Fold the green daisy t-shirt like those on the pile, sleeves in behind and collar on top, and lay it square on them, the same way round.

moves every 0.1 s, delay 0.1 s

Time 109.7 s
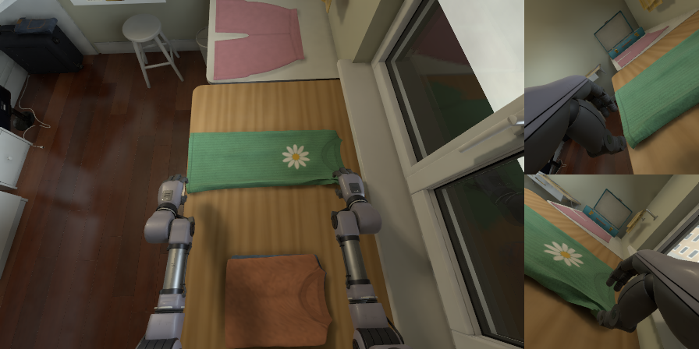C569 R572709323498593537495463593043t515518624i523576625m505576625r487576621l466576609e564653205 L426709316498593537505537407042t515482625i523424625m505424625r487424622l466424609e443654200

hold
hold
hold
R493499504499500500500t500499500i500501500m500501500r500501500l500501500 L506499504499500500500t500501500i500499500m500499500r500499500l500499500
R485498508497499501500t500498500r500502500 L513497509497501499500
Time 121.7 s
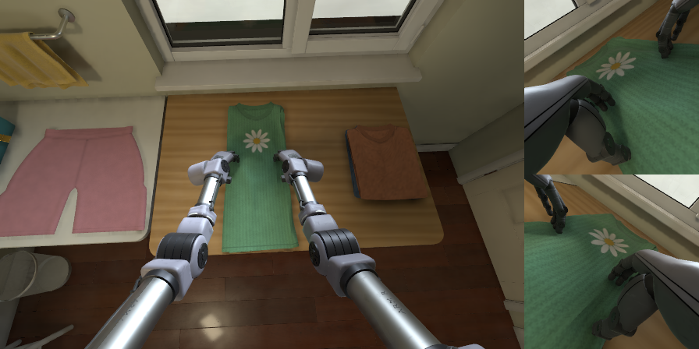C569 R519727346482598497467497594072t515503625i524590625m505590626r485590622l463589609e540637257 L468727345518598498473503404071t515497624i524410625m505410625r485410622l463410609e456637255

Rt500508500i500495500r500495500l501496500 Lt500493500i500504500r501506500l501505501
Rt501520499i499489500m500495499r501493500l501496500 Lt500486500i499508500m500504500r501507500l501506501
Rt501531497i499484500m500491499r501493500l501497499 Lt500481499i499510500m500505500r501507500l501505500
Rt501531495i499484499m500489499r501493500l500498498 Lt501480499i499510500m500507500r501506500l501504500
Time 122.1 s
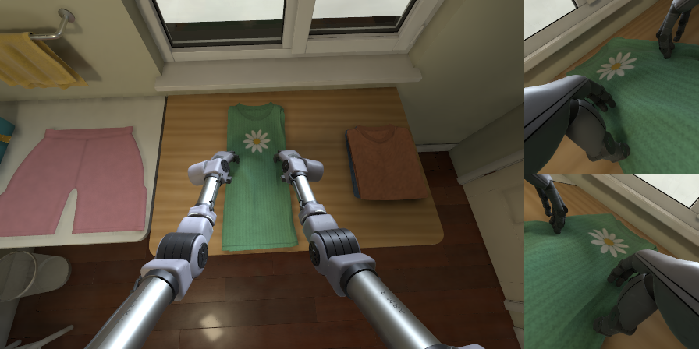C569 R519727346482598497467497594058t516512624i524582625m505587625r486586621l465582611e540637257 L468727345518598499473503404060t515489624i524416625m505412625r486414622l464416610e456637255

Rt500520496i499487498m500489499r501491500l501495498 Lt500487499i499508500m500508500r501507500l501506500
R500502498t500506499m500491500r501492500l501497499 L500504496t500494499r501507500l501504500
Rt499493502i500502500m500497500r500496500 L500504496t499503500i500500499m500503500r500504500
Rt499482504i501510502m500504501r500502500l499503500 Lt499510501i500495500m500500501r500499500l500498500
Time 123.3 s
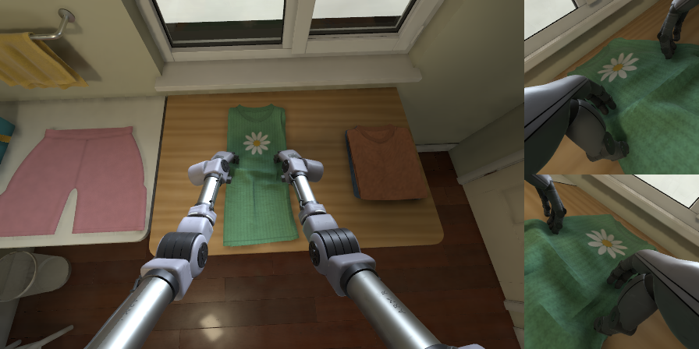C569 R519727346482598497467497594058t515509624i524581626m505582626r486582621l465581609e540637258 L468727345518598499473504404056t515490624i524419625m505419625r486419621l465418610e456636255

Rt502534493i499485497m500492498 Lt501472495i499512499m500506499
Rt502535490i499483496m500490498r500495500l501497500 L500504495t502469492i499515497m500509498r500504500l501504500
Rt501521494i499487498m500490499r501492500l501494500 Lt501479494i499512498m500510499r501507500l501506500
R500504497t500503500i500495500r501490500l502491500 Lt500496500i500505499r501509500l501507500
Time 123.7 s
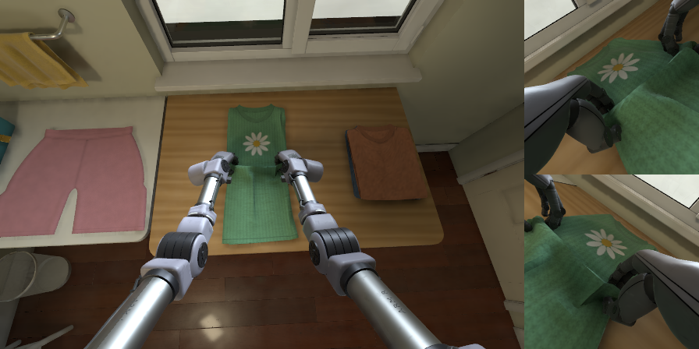C569 R519727346482598497467496594012t517543618i522565623m505573623r487577621l466576609e540637258 L468727345518598499473504404016t517461619i522433623m505426623r487424621l466425610e456636255

Rt499493504i500499501m500495501r501490500l502491500 L500504496t499506504i500501501m500504501r501509500l502507500
Rt499492504r501491500l502493500 L500505496t499509504i500500501m500503501r501508500l501506500
R500505495t499491504i500501501r501492500l501495500 Lt499508503i500499501r501507500l501505500
Rt499493503 Lt499506502i500499501l501504500
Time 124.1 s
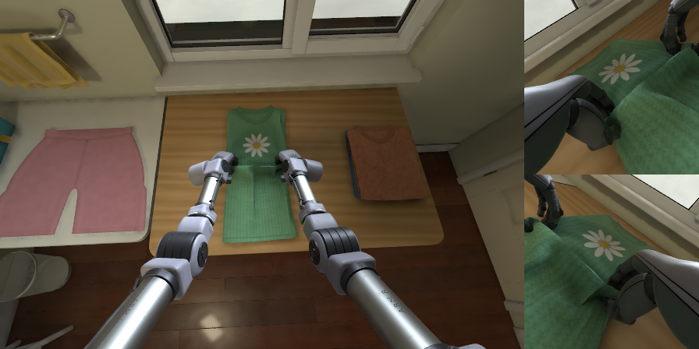C569 R519727347482598498467496594012t516538621i522563624m505567624r487567622l468566609e540636258 L469727345518598499473504404015t516464622i522435624m505432624r487432622l468433610e456636256

Rt499494502m500500501r500497500l501498500 Lt499505502m500501501r500505500
Rr500500499 L500506494m500500501
Rt499493501i500503501m500503501r500503500l499503500 Lt499505501i500497500m500498501r500499500l499497500
Rt499489501i501507501m500506501r499506500l498508500 Lt499509501i501494501m500494501r499494500l498492500
R501505494t499487501i501509501m500507501r499508500l498509500 L500505493t499511501i501493501m500492501r499492500l498492500
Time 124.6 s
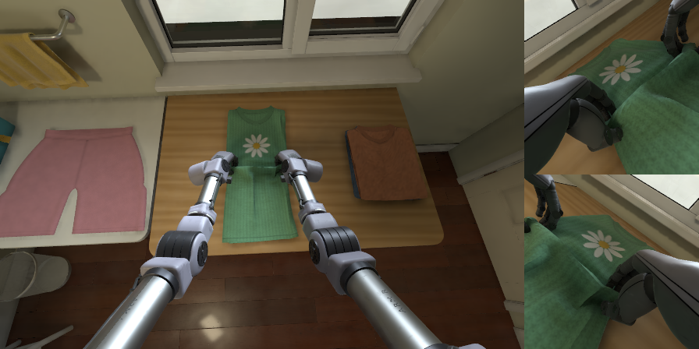C569 R519727347482598498467496594018t516533623i522565625m505566624r488566621l468564609e540636258 L469727345518598499473504404019t516469624i522434625m505434624r488435622l468436610e456636256

Rt499488501m500507501r499507500l498508500 Lt500511500m500492501r499492500l498493500
Rt499489501m500507501r499506500 Lt499511501i500497500m500493502r499493500
Rt499490501m500506501r500505501 Lt499510501m500494502
Rt499491501 L500504495t499508501m500494502r500496500
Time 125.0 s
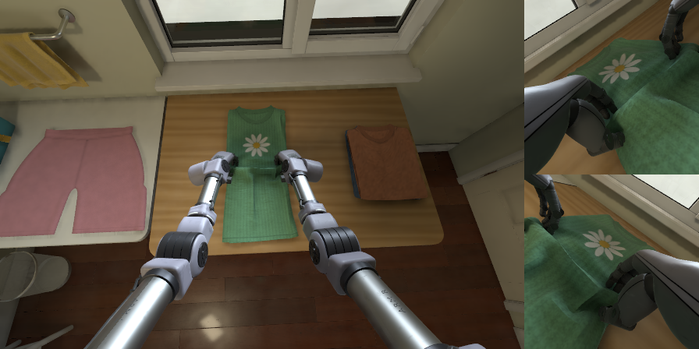C569 R519727347482598498467496594034t516524624i523573626m505572624r487573621l466574609e540636258 L468727345518598499473504404034t516477624i523427626m505429624r487427621l466426610e456636256

R501504495t499498501i500498500m500500501r500499501l501497500 Lt499501501i500503500m500500501r500501501l500501500
Rt499505499i500496499r501494500l501495500 Lt500494499i500504499m500501500r501506500l501504500
Rt500516497i499491498m500497500r501492500l501494500 Lt501484497i499508498m500504499r501508500l501506499
Rt501525493i499487497m500494498 Lt501476494i499511498m500506499
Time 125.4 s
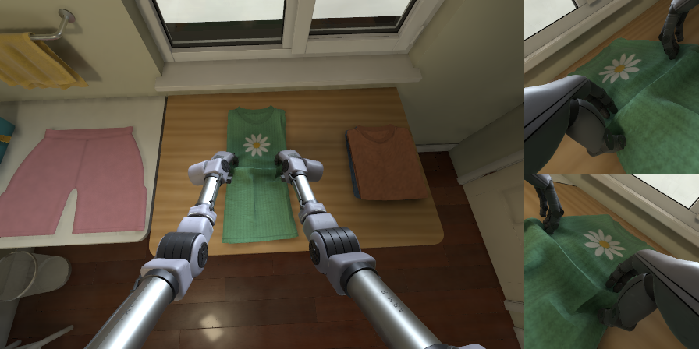C569 R519727347482598498467496594036t516521624i523572626m505573625r487574622l467572609e540636258 L468727345518598499473504404037t515480625i523429625m505427625r487426622l467427610e456636255

Rt503528490i499486496m500492498 L500504496t502474492i499512497m500507499r500505500
Rt502521492i499488497m500493498r500495500l501497500 Lt502479492i499512497m500507499r500505500l501503500
Rt502515494i499489497m500493499r501494500l501496500 Lt502484494i499511497m500508499r501506500l501504500
R500505495m500494499r501494500l501496500 L500505495t501488496r501506500l501504500
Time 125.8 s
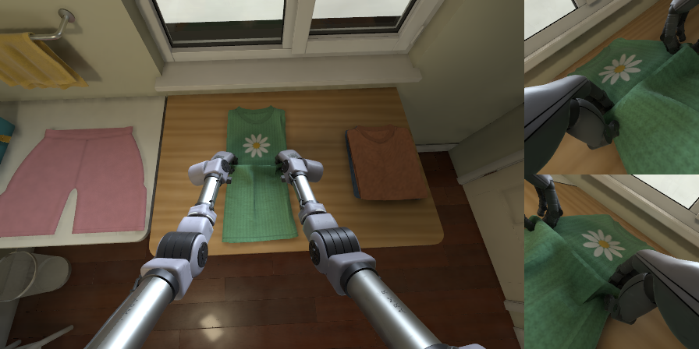C569 R519727347482598498467496594005t516544618i522561623m505566623r487569622l468568609e540636258 L469727345518598499473504404006t516457619i522438623m505434624r487432621l468432609e456636256

Rt501511496r501494500l501496500 Lt501490497i499509498r501506500l501504500
R500505495t501506499i499492498m500496500r500497499l501496500 Lt501494498i499507498r501506500l501504500
Rr500496499 Lt500496499i500506498m500504499r500503499l501504500
Rt500505499l501498500 Lt500497500i500505499r500503499
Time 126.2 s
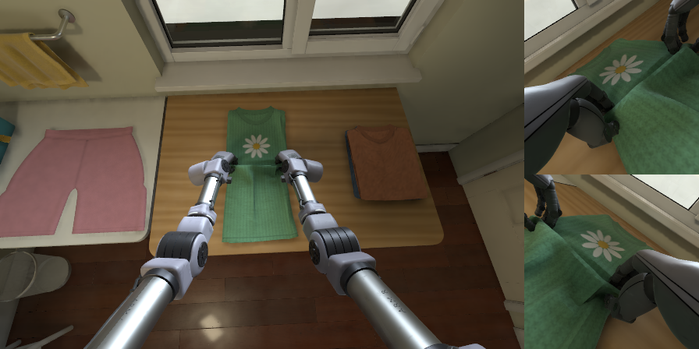C569 R519727347482598498467496594003t516544619i522561624m505564624r488564622l469562609e540636258 L469727345518598499473504404004t516457620i522439624m505436624r488436622l469438609e456636256

Rt501512495i499488496m500494498l500498500 Lt501491497i499508498m500505499r500504499
Rt502519490i499484494m500492497r500496499 Lt502480491i499514496m500508498r500504499
Ri499484494 Lt503477488i499516494m500509497r500504499l500501500
Rt502519490i499484494l500499500 Li499516494m500509497r500504499l500502500
Rt502519490i499483494 Lt503477488m500509497
Rt502520490m500492498l500499500 Li499517493
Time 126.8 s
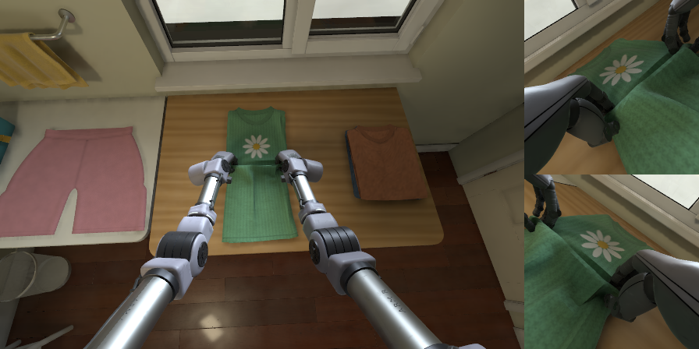C569 R519727347482598498467496594002t516545620i522561625m505562624r488562621l469559609e540636258 L469727345518598499473504404003t516457621i522440625m505438624r488438621l469441609e456636256

Rr500497499 Lt503477488m500510497r500504499l500501500
Ri499482493l500499500
Rt502521489m500491497l500499500 L499506494t503476488l500501500
Rl500499500 Li499518493
hold
Lr500503499l500501500
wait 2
R501500494499500501500 L499501494499500499500
R502495494499499502500 L498496493498500498500
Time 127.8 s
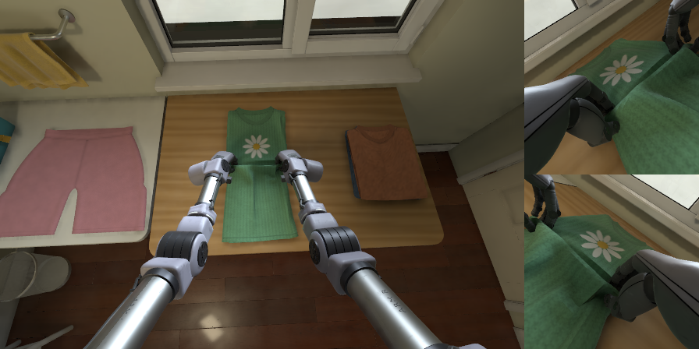C569 R519727347482598498467496594002t516545620i522560625m505562624r488561621l470557609e540636258 L469727345518598499473504404002t516457621i522440625m505439625r488440621l470444609e456636256

R503488495499499503500i498481493l500499500 L497488494499500497500m500510496
R504480499499500503500t503522489 L496480498500500497500t503475487
R503477499499500503500m500491497r500498500 L497477498500500497500m500510496r500502500
R501478498500500503500l500499500 L498478498500500497500i498519493
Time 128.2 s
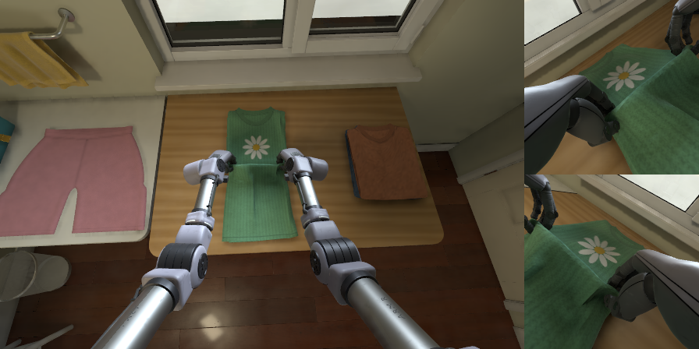C569 R520721345478598496466496594001t516544621i522560625m505561625r488560620l470557609e541640253 L468721343522598498473505404002t516457621i522440625m505439625r488441620l470444609e455640250

R501478499501500503500t503523488i498481492 L499478499500500497500m500510496l500501500
R501478500501500503500i498480492m500490496r500497499l500499500 L499478500501500497500r500503499
R501478500500500503500 L499478500501500497500i498520492m500511496
R501477500500500503500 L499477500501500497500t503474487l500501500
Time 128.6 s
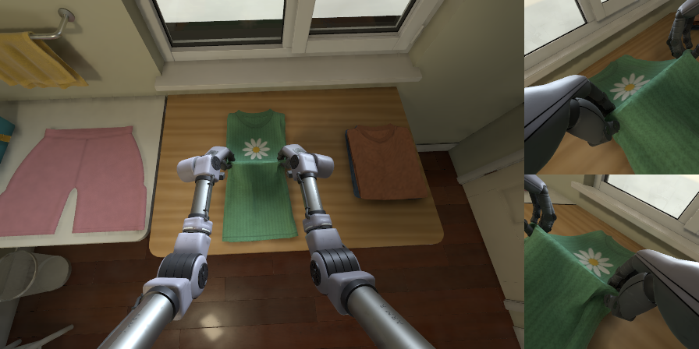C569 R520711345474597497466493594001t516544621i522560626m505561625r488559621l470556609e541643247 L468712343526597499473507404002t516457622i522440626m505440625r488442621l470445609e455643245

R500477500t503524488 L499477500500500497500
R500478500501500502500 L500478500500500498500t503473486
R500478501500500503500l500499500 L500478500500500498500i498521492m500511495l500501500
R501478500m500490496 L500478500500500498500
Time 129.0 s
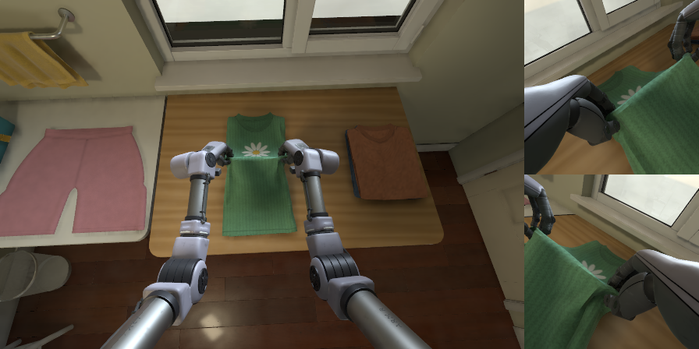C569 R520702345471596498467492594001t516544621i522560626m505561625r488559620l470556609e541645244 L467702343529596500474508404001t516457622i522440626m505440626r488443621l470446609e455645242

R501477500500500502500t503524487i498479492 L499478500500500498500
R500478500500500502500 L499477501500500498500t503472486i498521491l500501500
R501477500500500502500t503525487i498479491 L500477500500500498500m500512495
R501477501500500502500i498479491m500489496l500499500 L500477500500500498500
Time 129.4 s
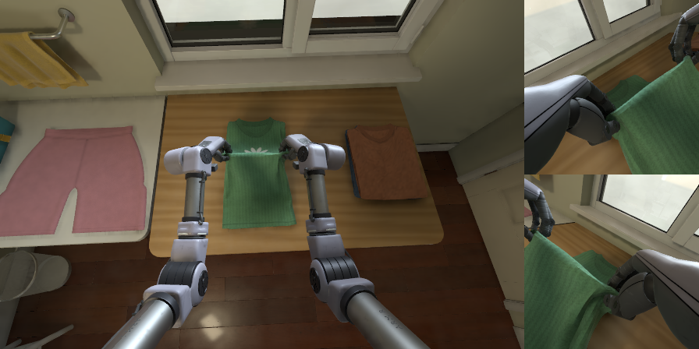C569 R520692345468595498467491594001t516544621i522560626m505560625r488558620l470555609e541645243 L467692343532595500474509404001t516457622i522440626m505440626r488443620l471447609e455645241

R500477501500500502500 L500477500500500498500t503472485
R500478500500500502500 L500478500500500498500i498522491l500501500
R500477500500500502500t503526486i498478491m500489495 L500478500500501498500
R501477500499500502500 L500477500500501498500
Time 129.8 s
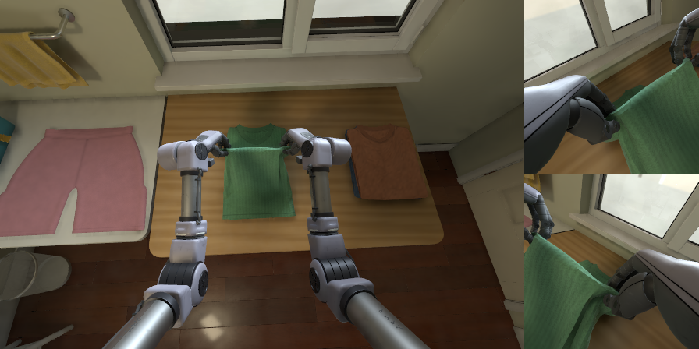C569 R520684345466594498467490594001t516544622i522560626m505560626r488558620l471554609e541645243 L467684343534594501475510404001t516457623i522440626m505440626r488443620l471447609e455645240

R501477501499500502500 L499477500500500498500
R501477501500500502500l500499500 L499478500500500498500
R500477500 L500478499499500498500
R500477499500500502500 L500477500499500498500
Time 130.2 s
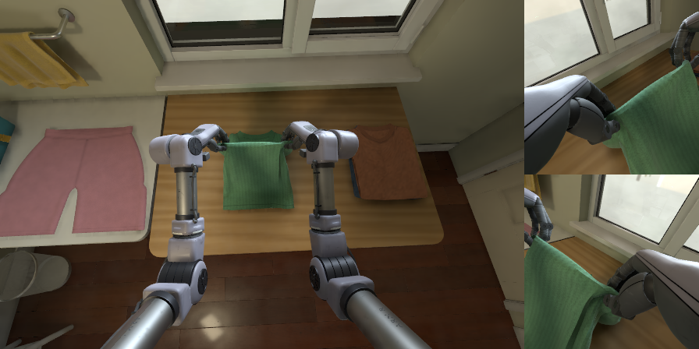C569 R520673345463593498468489594001t516544622i522560626m505560626r488558620l471553609e541644245 L467673343537593501474511404001t516457623i522440626m505441626r488443620l471448609e455645241

R500478500 L500478500500500498500
R501478500500499502500 L500478500
R500477501 L500478500500500499500
R501476501500500501500 L500476501500500498500
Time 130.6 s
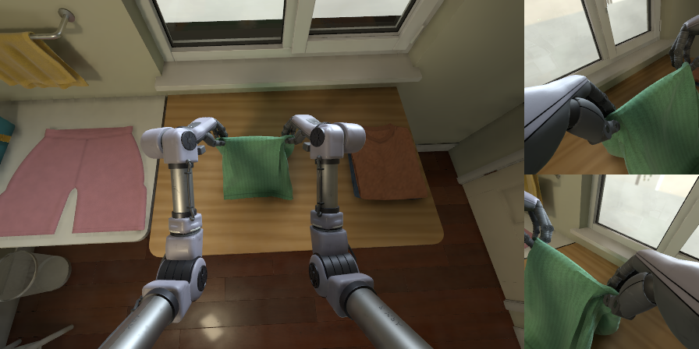C569 R520663345461592498467488594001t516544622i522560626m505560626r488558620l471553609e540644246 L467664343539592501475511404001t516457623i522440626m505441626r488443620l471448609e455644243

R500477502500500501500 L499477502
R500478502500500502500 L499478502500500499500
R500477504 L500477504501500499500
R501477504500500501500 L500477504501500498500t504471485
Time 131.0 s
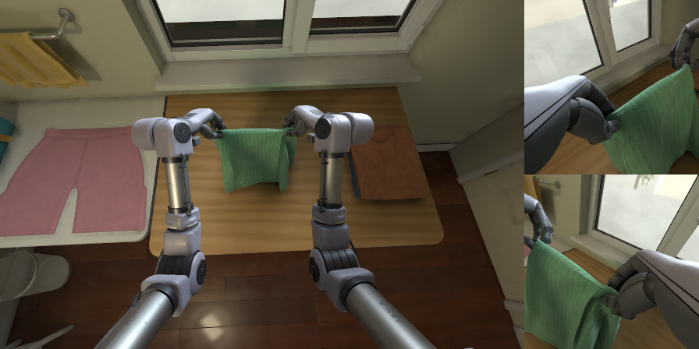C569 R520655346459591498468488594001t516544622i522560626m505560626r488558620l471553609e540642249 L467655344541591501475512404001t516457623i522440626m505441626r488443620l471448609e455642246

R500478504501500501500 L499478504
R500477505501500502500 L500478505501501499500
R500478506 L500478505i498523490m500513494
R500478507501500501500 L499478506501500499500
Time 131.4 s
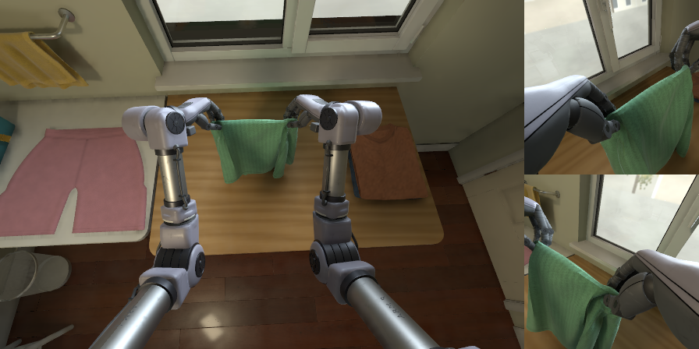C569 R520644348457590499468486594001t516544622i522560626m505560626r488558620l471553609e540640253 L467645346542591502475514404001t516457623i522440626m505440626r488443620l471448609e454640250

R500479507 L499479508501500499500
R500479508501500501500 L499479509502500499500
R500479510501500501500 L499479510
R500481511502500501500 L499480510501500499500
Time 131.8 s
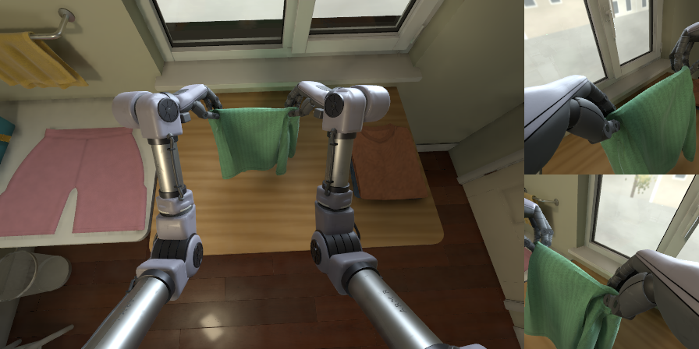C569 R520635351456590500469484594001t516544622i522560626m505560626r488558620l471553609e541636258 L467636349543590504475516404001t516457623i522440626m505440626r488443620l471448609e453637255

R499484509 L499483509501500499500
R500488507 L500488507
R500493503 L500494503501500500500
hold
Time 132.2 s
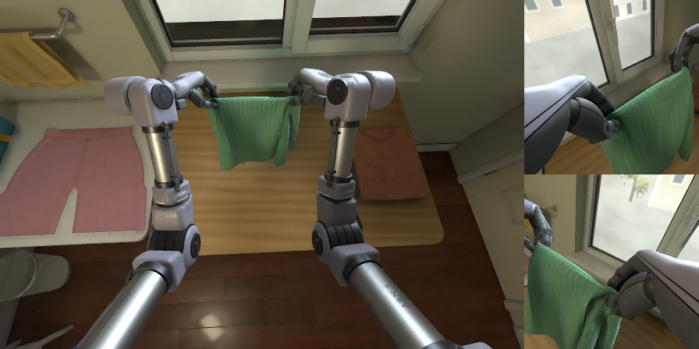C569 R520629355456590502469483593001t516544622i522560626m505560626r488558620l471553609e541633263 L467629353544590505475517405001t516457623i522440626m505440626r488443620l471448609e452633260

R500500500
hold
hold
hold
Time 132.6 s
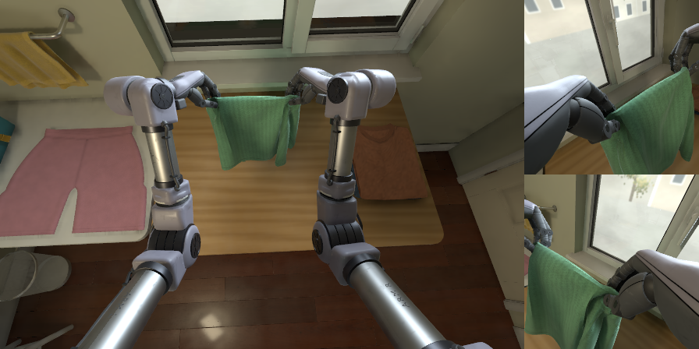C569 R520629355456590502469483593001t516544622i522560626m505560626r488558620l471553609e541633264 L467629353544590505475518405001t516457623i522440626m505440626r488443620l471448609e452633260

hold
hold
hold
hold
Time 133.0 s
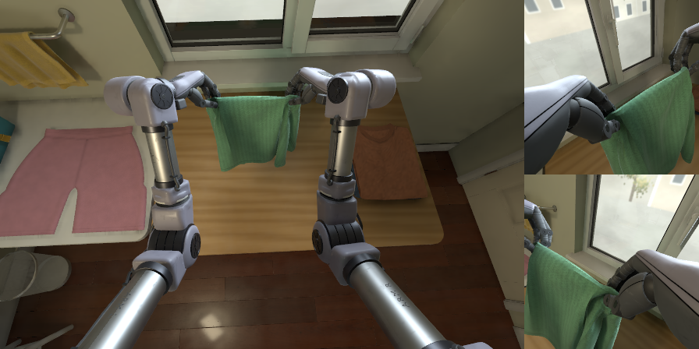C569 R520629355456590502469483593001t516544622i522560626m505560626r488558620l471553609e541633264 L467629353544590505475518405001t516457623i522440626m505440626r488443620l471448609e452633260

hold
hold
hold
hold
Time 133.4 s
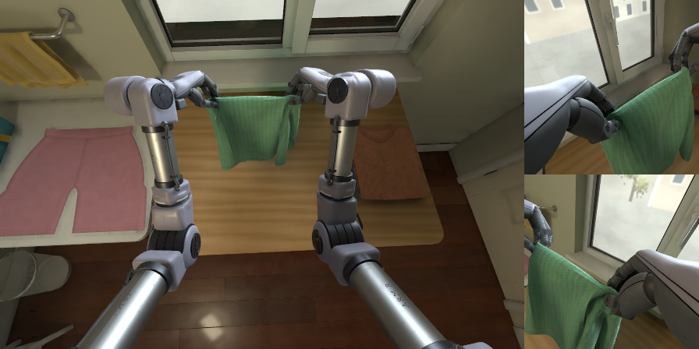C569 R520629355456590502469483593001t516544622i522560626m505560626r488558620l471553609e541633263 L467629353544590505475518405001t516457623i522440626m505440626r488443620l471448609e452633260

R500500500 L500500501
hold
R500501500e501497497 Le500496498
Re501494495 Le500494496
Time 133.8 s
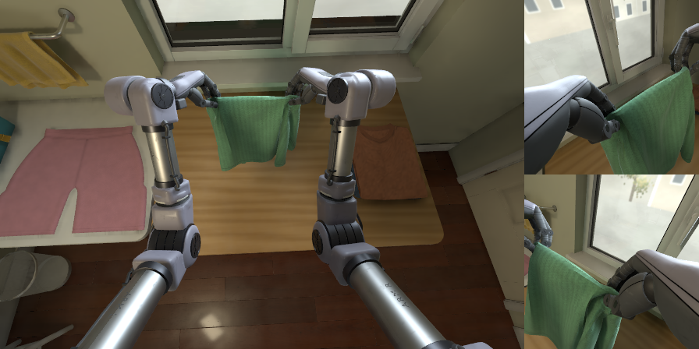C569 R520629355456590502469483593001t516544622i522560626m505560626r488558620l471553609e541633263 L467629353544590505475518405001t516457623i522440626m505440626r488443620l471448609e452633260

Re501492494 Le500491494
Re501491494 L499502500e500491493
Re502489493 Le500489493
Re502487492 Le500487492
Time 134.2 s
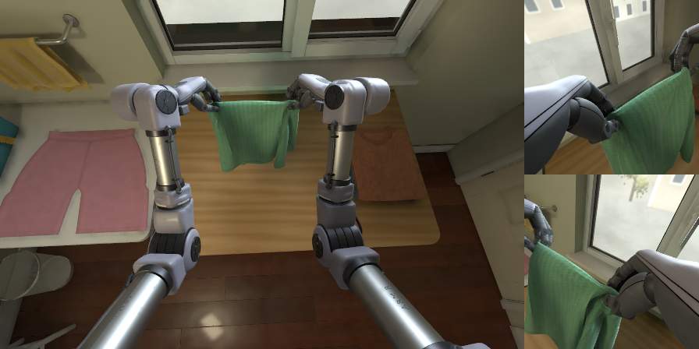C569 R520635355456590502469483593001t516544622i522560626m505560626r488558620l471553609e542635261 L467635353544590505475518405001t516457623i522440626m505440626r488443620l471448609e452636258

Re502486492 Le500485492
R500500500501500500500e502485492 Le500485492
Re502485492 L500500500e500485492
Re502484493 Le500484493
